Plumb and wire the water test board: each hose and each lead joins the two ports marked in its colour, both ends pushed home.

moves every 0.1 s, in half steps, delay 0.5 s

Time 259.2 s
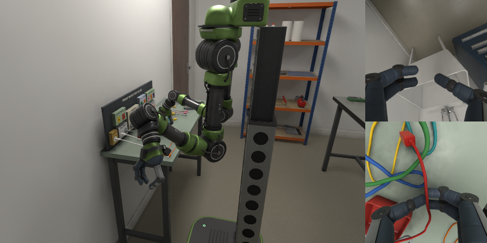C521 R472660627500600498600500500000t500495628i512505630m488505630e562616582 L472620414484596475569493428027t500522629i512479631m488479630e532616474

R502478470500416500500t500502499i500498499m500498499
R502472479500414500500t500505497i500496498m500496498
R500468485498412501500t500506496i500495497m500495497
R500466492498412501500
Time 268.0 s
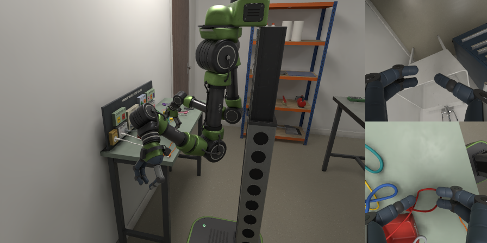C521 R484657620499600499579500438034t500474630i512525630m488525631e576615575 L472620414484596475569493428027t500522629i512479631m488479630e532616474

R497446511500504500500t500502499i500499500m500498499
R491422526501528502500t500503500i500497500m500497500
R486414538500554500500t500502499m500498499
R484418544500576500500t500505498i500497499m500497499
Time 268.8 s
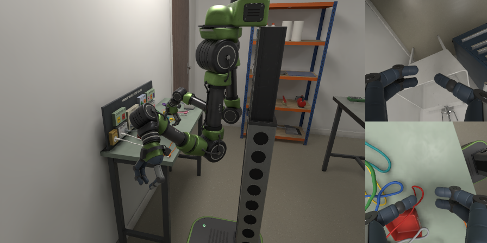C521 R483648622499600499573500432028t500477629i512522630m488522630e571616577 L472620414484596475569493428027t500522629i512479631m488479630e532616474

R488448535500554500500
R492466523502532499500
hold
hold
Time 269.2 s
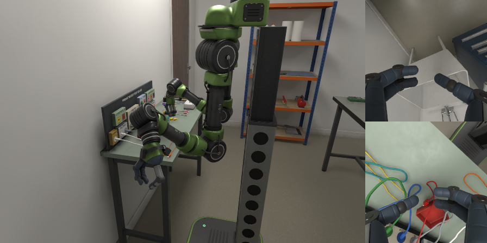C521 R479635630498600499532500405025t500479629i512521630m488521630e556616584 L472620414484596475569493428027t500522629i512479631m488479630e532616474

hold
R502498499500500500500
hold
B500504500
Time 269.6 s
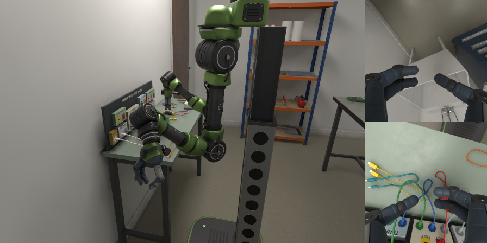C521 R477627636498600500502500400025t500478629i512521630m488521630e547615588 L472620414484596475569493428027t500522629i512479631m488479630e532616474

B500516500
B500531500
B500540500
B500539500
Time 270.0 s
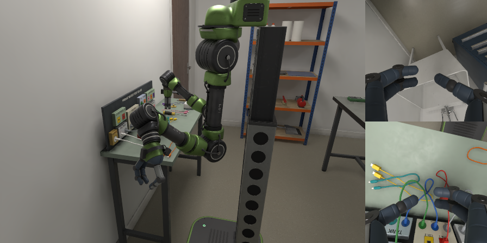C521 R477627636498600501502501400025t500478629i512521630m488521630e547615588 L472620414484596475569493428027t500522629i512479631m488479630e532616474

B500529500
B500513500
hold
hold
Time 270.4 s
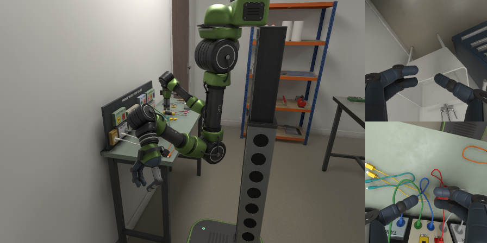C521 R475628629498600500502500400025t500478629i512521630m488521630e545615582 L470619407484595475569492428027t500522629i512479631m488479630e530616468

hold
R500496492500500500500
hold
hold
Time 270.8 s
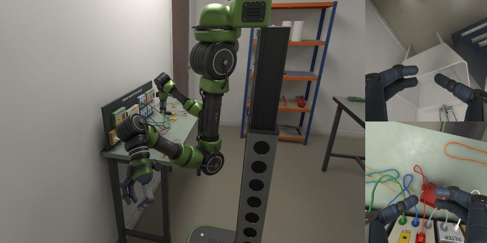C521 R471626615498600501502501400025t500478629i512521630m488521630e541615569 L466621393484596476569493428027t500522629i512479631m488479630e527616455

hold
hold
hold
hold
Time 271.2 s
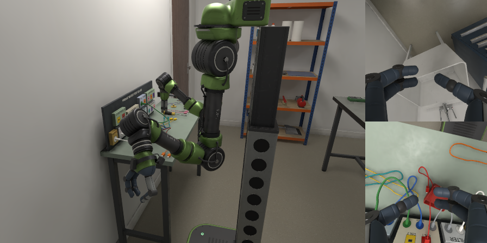C521 R472627619498600500502500400025t500478629i512521630m488521630e542615570 L467620397484595475569493428027t500522629i512479631m488479630e527616456

hold
hold
R501522498
R502550499
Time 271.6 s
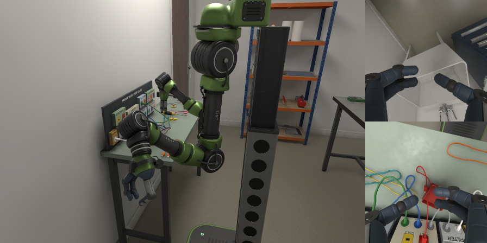C521 R472627618498600500501500400025t500478629i512521630m488521630e541615570 L467620396484596475569493428027t500522629i512479631m488479630e527616456

R502584499
R502604499
R501600498
R501582498
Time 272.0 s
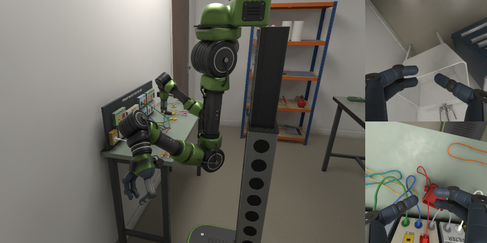C521 R472627618498600500501500400025t500478629i512521630m488521630e542615570 L467620396484596475569493428027t500522629i512479631m488479630e527616456

R501550498
hold
hold
hold
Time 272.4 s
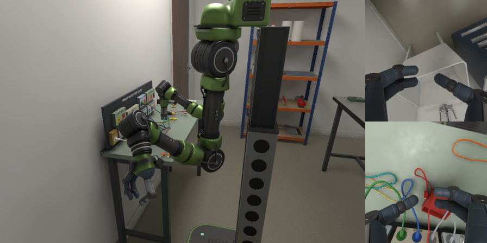C521 R472644618499600500501500400025t500478629i512521630m488521630e548616567 L467620396484596475569493428027t500522629i512479631m488479630e527616456

hold
R502510501500496500500
R502524501500492500500t500502499i500498499m500498499
R502538501500488500500t500503500i500497500m500497500
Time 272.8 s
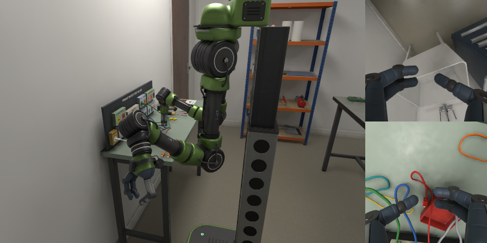C521 R472650617498600500501500400025t500478629i512521630m488521630e550616566 L467620396484596475569493428027t500522629i512479631m488479630e527616456

R502542501500488500500t500501500i500499500m500499500
R502542501500488500500t500503499i500497500m500497500
R502536501500488500500t500500501i500500501m500500501
R502524501t500503499i500498499m500498499
R502512499t500502501i500498500m500498500
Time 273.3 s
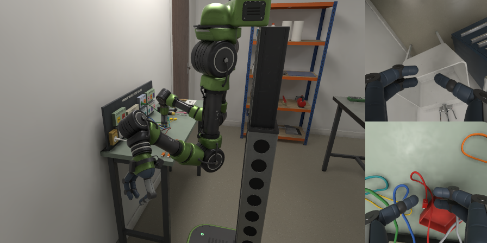C521 R472653618498600500504500400024t500479629i512520630m488520630e550616566 L467620396484596475569493428027t500522629i512479631m488479630e527616456

Rt500501500
R502500499t500500501
Rt500502499i500499500m500499500
Rt500500501
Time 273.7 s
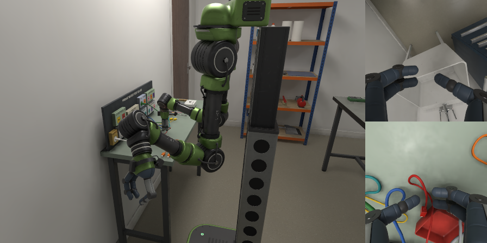C521 R472660618499600500512500401019t500481629i512518630m488518630e553616565 L467620396484596475569493428027t500522629i512479631m488479630e527616456

Rt500504500i500496500m500496500
Rt500504501
Rt500505500i500496500m500496500
Rt500505500i500496500m500496500
Rt500505500i500496501m500496501
Rt500505500i500496500m500496500
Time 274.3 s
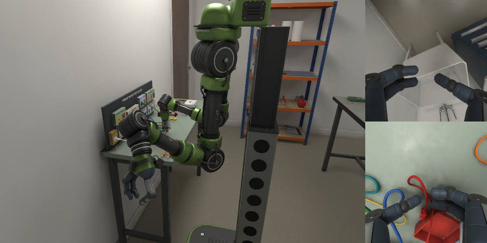C521 R472661618499600500512500401015t500483629i512516630m488516630e553616565 L467620396484596475569493428027t500522629i512479631m488479630e527616456

Rt500505500i500495500m500495500
Rt500505500i500495500m500495500
Ri500494500m500495500
Rt500501499i500494499m500494499
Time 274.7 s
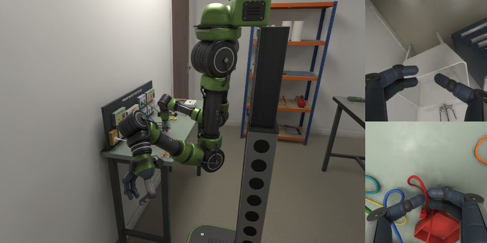C521 R472661618499600500512500401004t500490629i512511630m488511630e553616565 L467620396484596475569493428027t500522629i512479631m488479630e527616456

Ri500493498m500493498
Rt500506496i500496497m500496497
Rt500510494i500496496m500496496
Rt500512493i500494495m500494495
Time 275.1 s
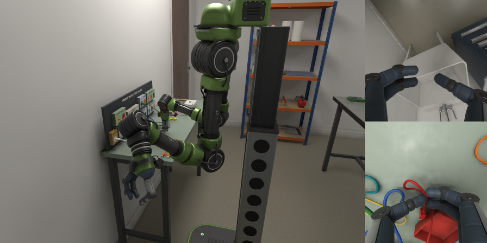C521 R472661618499600500512500401000t500493631i512507632m488507632e553616565 L467620396484596475569493428027t500522629i512479631m488479630e527616456

hold
hold
Rt500509494
hold
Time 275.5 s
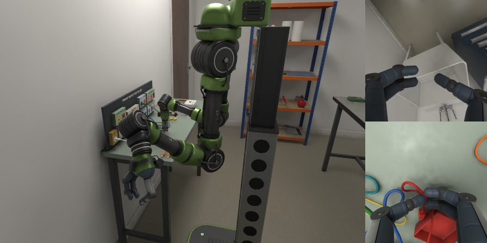C521 R472661618499600500512500401000t500492631i512505632m488506632e553616565 L467620396484596475569493428027t500522629i512479631m488479630e527616456

R504498501500512500500
R506492500500536500500
R510490499500558500500
R512490498500574500500
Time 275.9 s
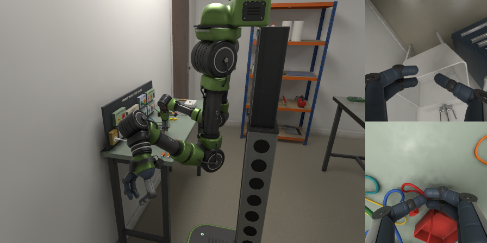C521 R472661618499600500512500401000t500493631i512505631m488506631e553616565 L467620396484596475569493428027t500522629i512479631m488479630e527616456

R515494500500582500500
R516496499500584500500
R516496499501584504500
R518496499503582511500
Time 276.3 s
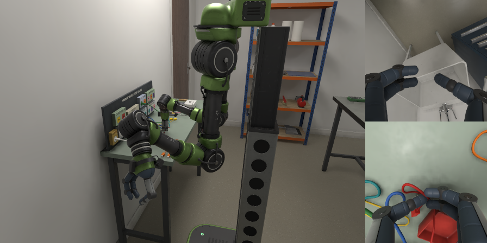C521 R472660618499600500500500400000t500493630i512505631m488506631e552616565 L467620396484596475569493428027t500522629i512479631m488479630e527616456

R518498499507576525500
R520500496513570536500
R520500496513568544500
R520498496509568550500
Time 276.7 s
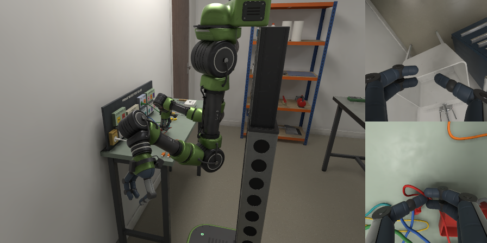C521 R475659618498600501449500414000t500493630i512505631m488506631e546615568 L467620396484596475569493428027t500522629i512479631m488479630e527616456

R518498499502568549500
R516500499495570547500
R512500498490572545500
R512500498485572542500
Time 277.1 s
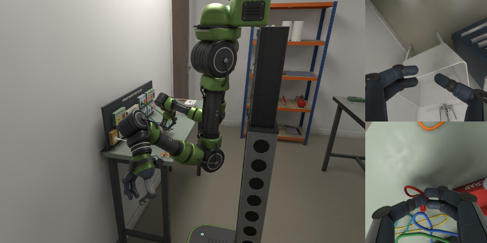C521 R477659617482598511418491444000t500494630i512505631m488506631e551616566 L467620396484596475569493428027t500522629i512479631m488479630e527616456

R512500498482574539500
R512500498477574536500
R510500499480560529500
R506500500486536517500
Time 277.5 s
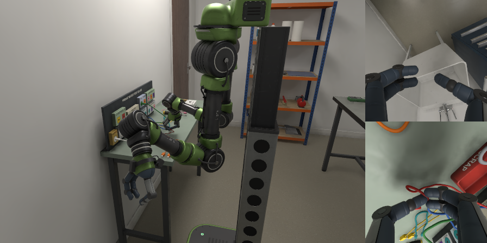C521 R479659617462590522408466482000t500494630i512505631m488506631e560616562 L467620396484596475569493428027t500522629i512479631m488479630e527616456

hold
hold
R502498499
hold
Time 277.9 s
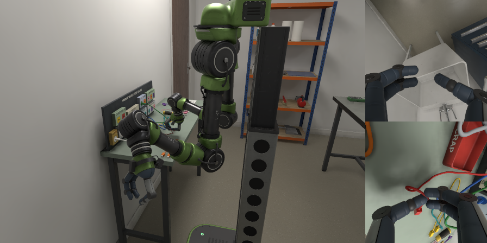C521 R481659617455584530417448520000t500494630i512505631m488506631e563616559 L467620396484596475569493428027t500522629i512479631m488479630e527616456

R502498499499504502500
R504500499490526509500
R506500500480550516500
R508500500471566521500
